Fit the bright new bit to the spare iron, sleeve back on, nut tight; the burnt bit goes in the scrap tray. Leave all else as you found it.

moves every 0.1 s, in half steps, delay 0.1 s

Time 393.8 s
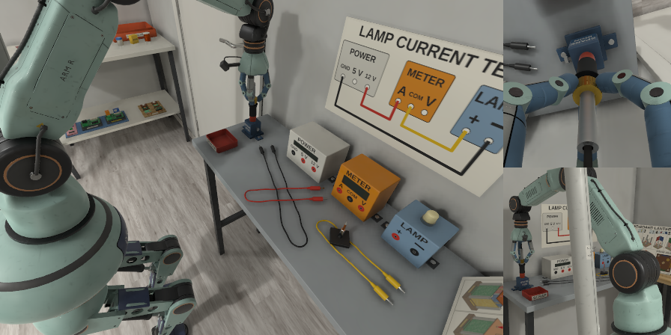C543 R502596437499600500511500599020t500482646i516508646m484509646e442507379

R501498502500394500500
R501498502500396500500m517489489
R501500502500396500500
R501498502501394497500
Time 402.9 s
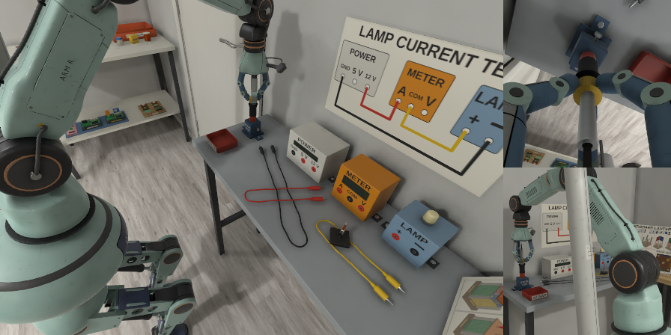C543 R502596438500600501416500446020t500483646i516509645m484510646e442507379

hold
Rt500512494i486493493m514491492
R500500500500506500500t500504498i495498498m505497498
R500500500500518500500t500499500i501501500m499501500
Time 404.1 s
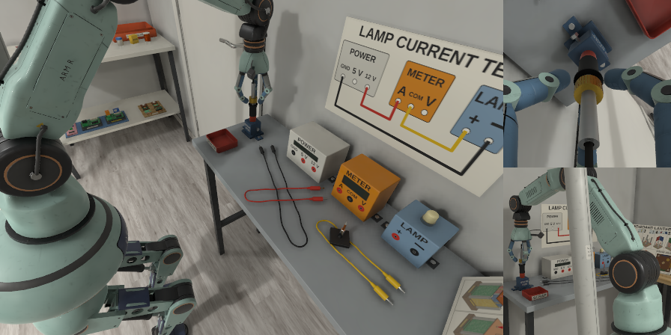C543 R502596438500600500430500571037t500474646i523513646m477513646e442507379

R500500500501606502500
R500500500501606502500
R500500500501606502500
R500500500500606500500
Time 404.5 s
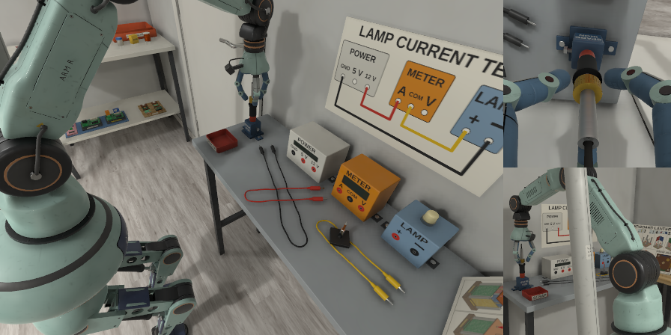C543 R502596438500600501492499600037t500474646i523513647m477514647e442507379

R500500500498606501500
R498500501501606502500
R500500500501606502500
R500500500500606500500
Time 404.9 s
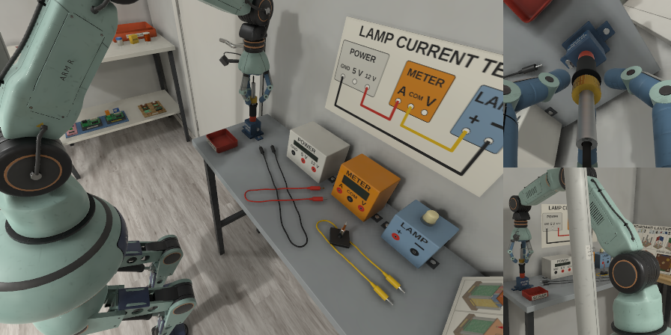C543 R502596438499600500573500569037t500474646i523513647m477514647e442507379

R500500500500606500500
R500500500500608500500
R500500500501606502500
R500500500501606502500
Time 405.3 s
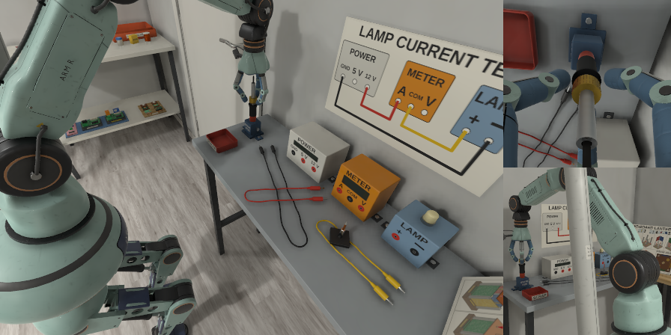C543 R502596438500600500600500506037t500474646i523513647m477514647e442507379

R500500500500606500500
R500500500500606500500
R500500500500606500500
R500500500500606500500
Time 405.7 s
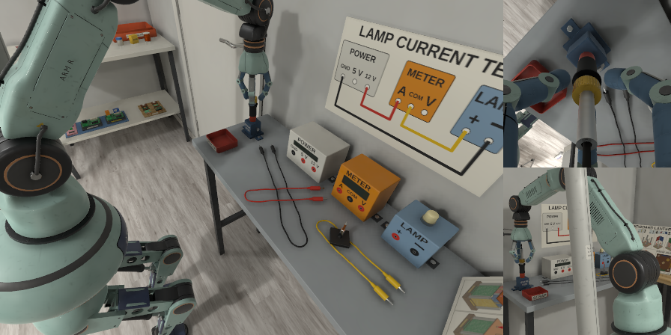C543 R502596438499600500574501433037t500474646i523513647m477514647e442507379

R500500500500606500500
R500500500500606500500
R500500500500606500500
R500500500501598502500
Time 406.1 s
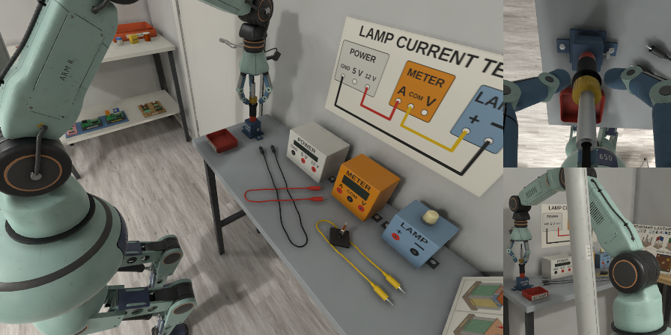C543 R502596438500600500494500400037t500474646i523513647m477514647e442507379

R500500500500560500500
R500500500500524500500
hold
hold
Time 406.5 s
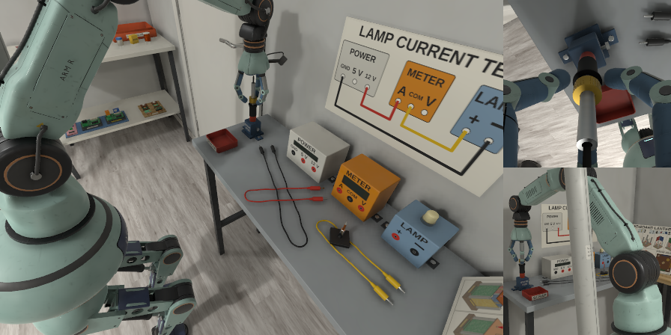C543 R502596438499600500467500406037t500474646i523513647m477514647e442507379

Rt500504501i495497500m505497500
hold
Rt500505500i495497500m505497500
Rt500506500i495497500m505497500
Rt500506500i495497500m505497500
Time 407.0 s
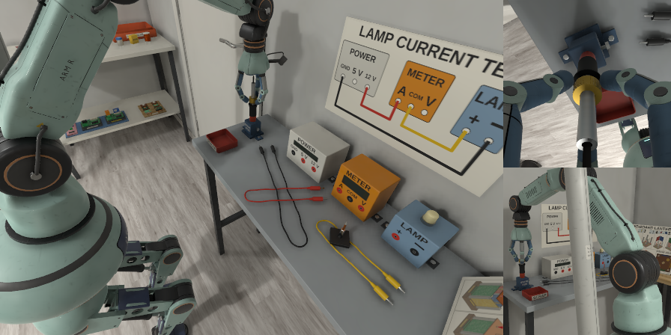C543 R502596438499600500467500406028t500478647i519511647m482511647e442507379

Rt500505500i495497500m501499500
Rt500503498i495497497m506496497
Rt500509495i487493493m514492493
Rt500512493i484491490m517490490
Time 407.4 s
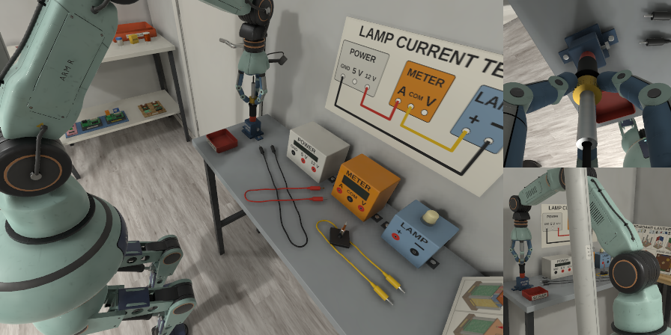C543 R502596438499600500467500406022t500481647i516509647m483510647e442507379

Rm516491491
R500500500500492500500t500511495i486492492
R500498500500454500500
R500498500499416498500i485491492m516491491
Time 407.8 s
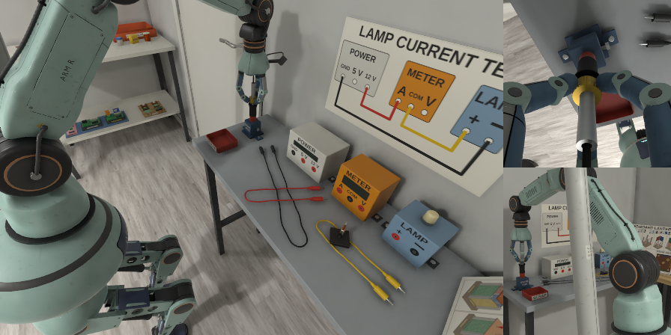C543 R502596438499600500473500404020t500482646i516509646m484509647e442507379

R500498500501396497500
R500498500502394499500t500513494i483490490m519490490
R500498500500394500500t500515493i481489489m520489488
R500500500500394500500t500516492i480489488m521489487
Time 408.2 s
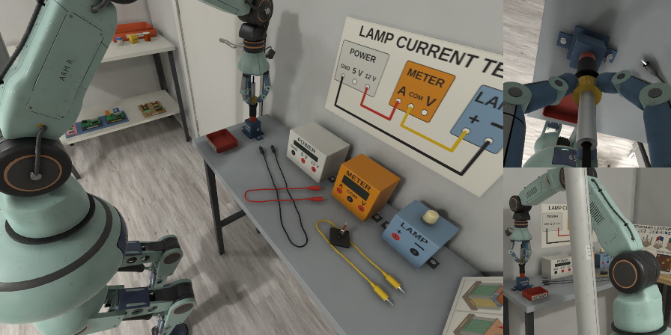C543 R502596438500600501547501412020t500482646i516509646m484509647e442507379

R500498500499392498500
R502498499499392498500
R502498499500392500500
R502498499500392500500
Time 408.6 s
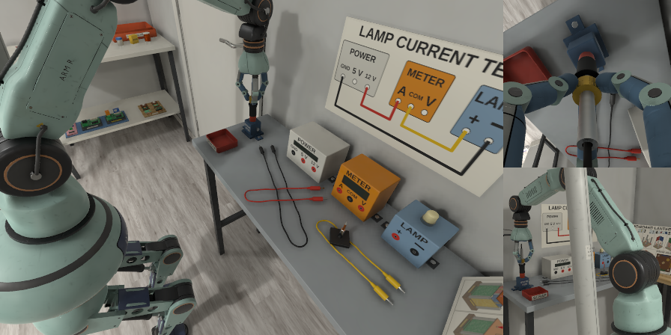C543 R502596438500600500596500472020t500482646i516509646m484509646e442507379

R500498500500392500500
R500498500499392498500
R502498499499392498500
R502498499500392500500
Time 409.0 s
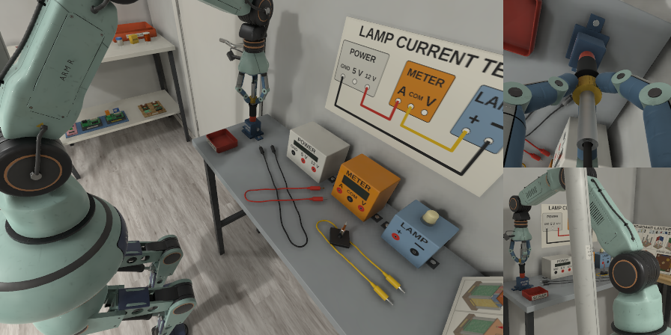C543 R502596438500600500587500550020t500482646i516508646m485509646e442507379

R502498499500392500500
R500498500500394500500
R500498500499392498500
R500498500500392500500
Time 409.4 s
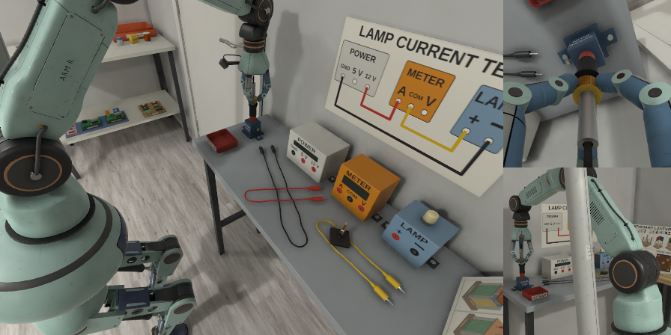C543 R502596437500600500514500599020t500482646i516508646m485509646e442507379

R500498500500394500500
R502498499502392499500
R500498500501392497500
R500498500499392498500
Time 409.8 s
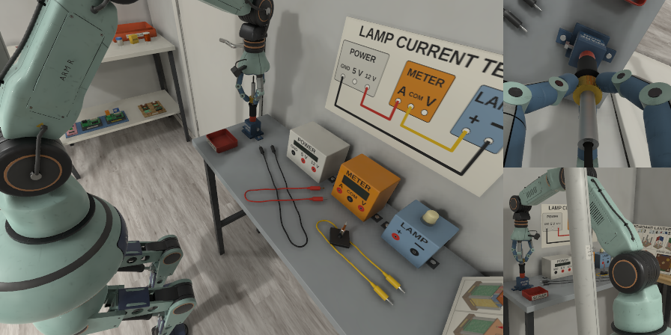C543 R502596437499600501447499585020t500482646i516509646m485509646e442507379

R500498500499392498500
R500498500500394500500
R500498500500394500500
R500498500499394498500
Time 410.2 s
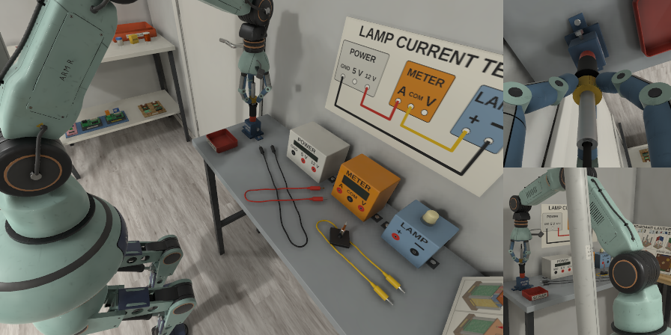C543 R502596438499600500401499511020t500482646i516509646m485509646e442507379

R500498500499392498500
R500498500500400500500
R500498500500438500500
hold
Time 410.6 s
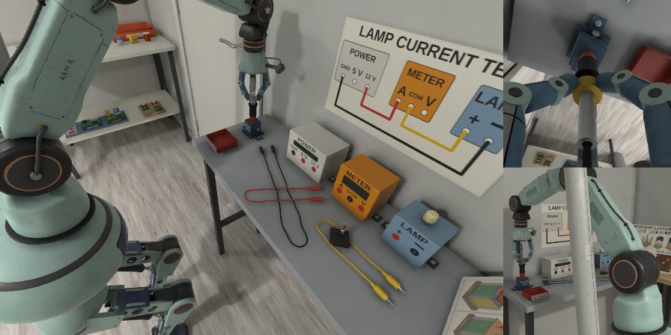C543 R502596438499600500415500447020t500482646i516509646m485509646e442507379

hold
R500498500500500500500
hold
Rt500511495i484492491m515491492
R500498500500506500500t500504499i494497498m505497498
R500498500500518500500t500499500i501500500m499501500
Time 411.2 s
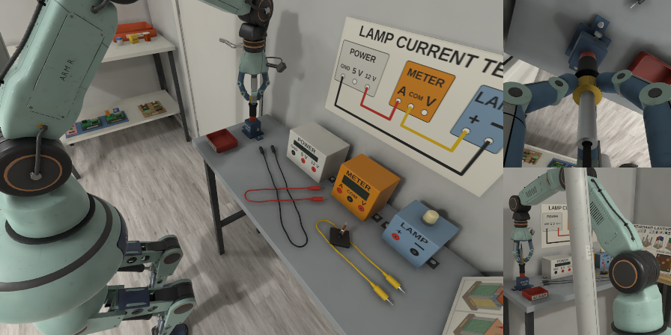C543 R502596438500600500415500447020t500482646i516509646m485509647e442507379

R500500500500552500500t500497500i503502500m497501500
R500500500500586500500t500495499i504503499m496502499
R500500500501602502500t500493500i505505500m494503500
R500500500501604502500m495502500
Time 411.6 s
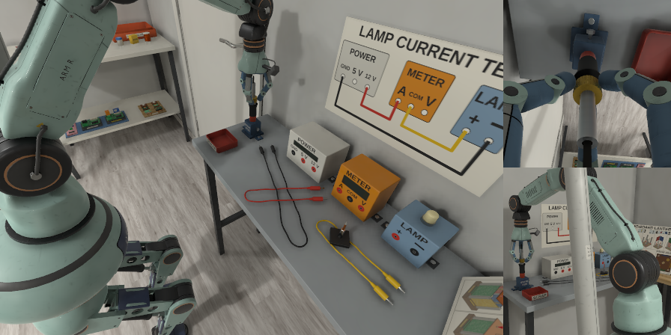C543 R502595438500600500400500499030t500477646i520511646m481512646e442507379

R502500499500608500500i502502500
R500500500500606500500t500499500m499500500
R500500500501606502500
R500500500501606502500
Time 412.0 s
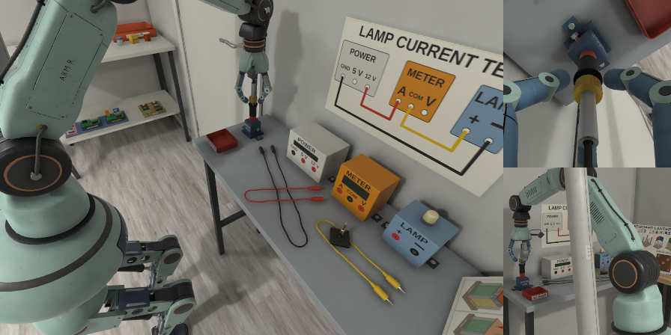C543 R502595438500600501423499564036t500474646i522513646m477513647e442507379

R500500500500606500500
R500500500500606500500
R500500500501606502500
R500502500501606502500
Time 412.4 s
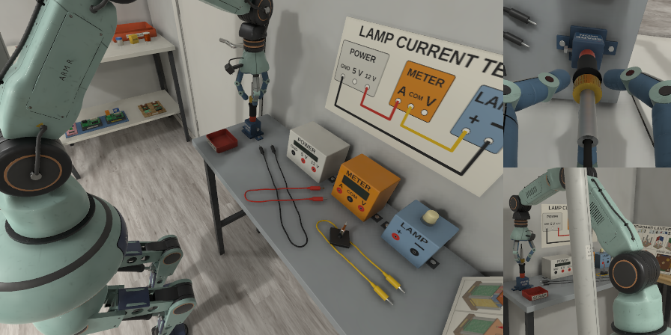C543 R502595438500600501502499600036t500474646i522513646m477513647e442507379

R500500500501604502500
R500500500501604502500
R500500500500606500500
R500500500498606501500
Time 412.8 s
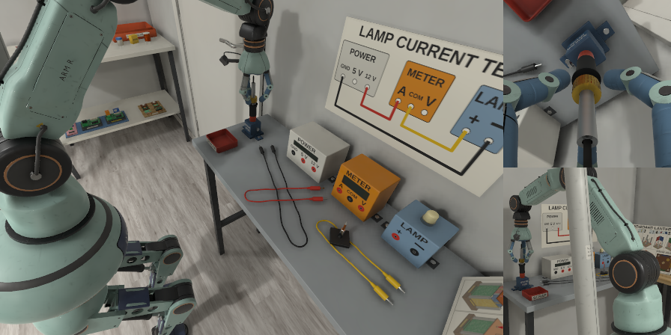C543 R502596438500600501565500576036t500474646i522513646m477513647e442507379

R500500500501604502500
R500500500501606502500
R499500498500606500500
R500500500500606500500
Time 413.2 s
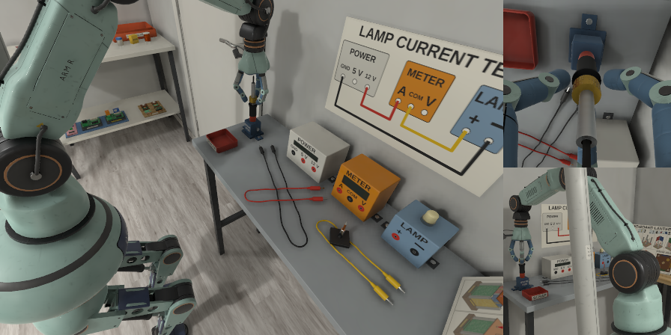C543 R502596437500600500600500498036t500474646i522513646m477513647e442507379

R500500500500606500500
R500500500501606502500
R500500500501606502500
R500500500500608500500
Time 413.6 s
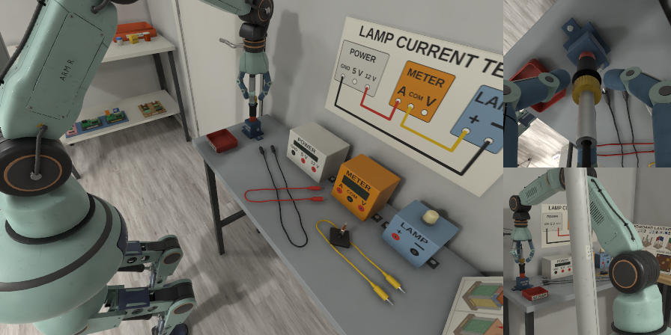C543 R502596438499600501568501427036t500474646i522513646m477513647e442507379

R500500500500606500500
R500500500500604500500
R500500500500606500500
R500500500500598500500
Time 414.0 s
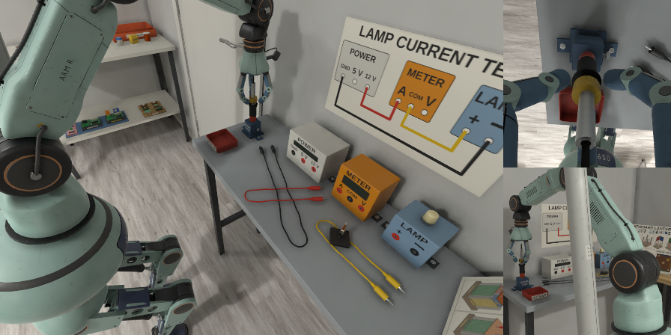C543 R502596438500600500496500400036t500474646i522513646m477513647e442507379

R500500500500562500500
hold
hold
R500500500500500500500
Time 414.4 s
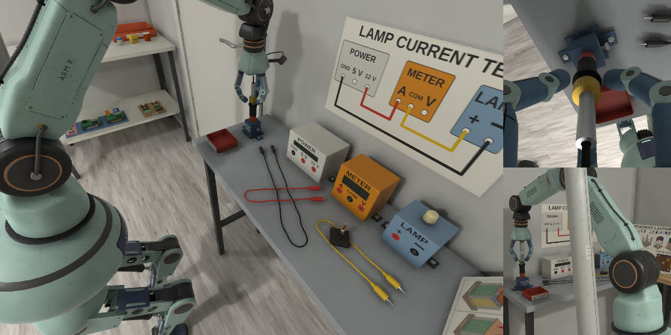C543 R502596438500600500468500405036t500474646i522513646m477513647e442507379

hold
Rt500504500i496498500m504497500
hold
Rt500504500i496498500m504497500
Rt500504500i496498500m505497500
Rt500504500i496498500m505498500
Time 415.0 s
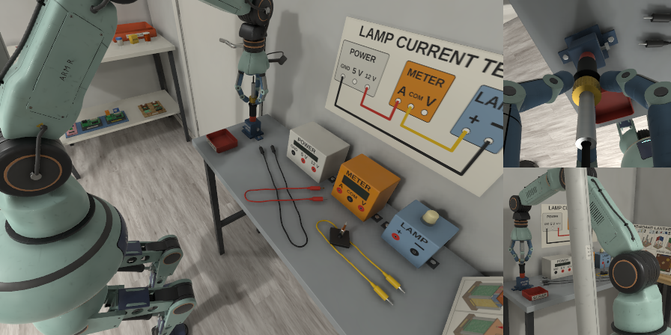C543 R502596437500600500469500405027t500478646i519511646m481510647e442507379

Rt500504500i496497500m501500499
Rt500499500i500499500m502499499
R500500500t500505497i492495496m510494495
Rt500510495i487492492m516491492
Rt500511495i486492492m516491492
R500500500500492500500
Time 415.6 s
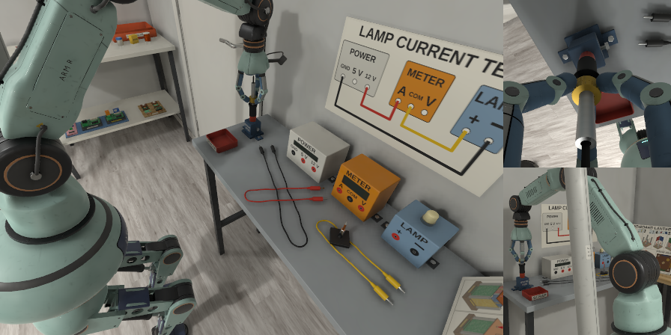C543 R502596437500600500469500405021t500481646i516509646m484509646e442507379

R500498500500456500500
R500498500500416500500
R501498502500398500500
R500498500500394500500t500512495i485491492m517491491
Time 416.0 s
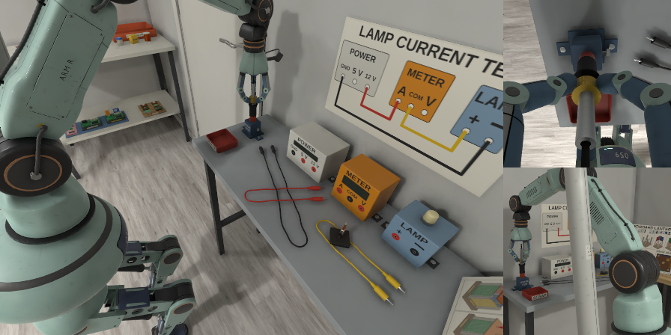C543 R502596437500600500510500401021t500481646i515509646m483508646e442507379

R500498500500394500500t500513494i484490490m519490489
R500498500499394498500t500515493i482489489m521489488
R500498500501392497500
R500498500502394499500m521490488
